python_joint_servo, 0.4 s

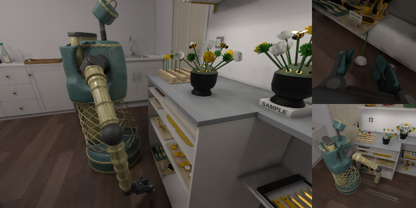R joints 48 40 35 65 80 -49 -6, 493 -347 84, 49 65 -57, 80 -60 -1, 62. Torso joints 448. Base. Camera 734 -1091 1146, -22 89 -40, 97 23 -1
arm.servo_j([0.839, 0.691, 0.619, 1.140, 1.404, -0.855, -0.111])
arm.gripper.move(0.062)
torso.move(0.448)
base.move(0.000, 0.000, 0.000)

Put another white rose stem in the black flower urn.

arm.servo_j([0.688, 0.586, 0.668, 0.875, 1.363, -1.075, 0.011])
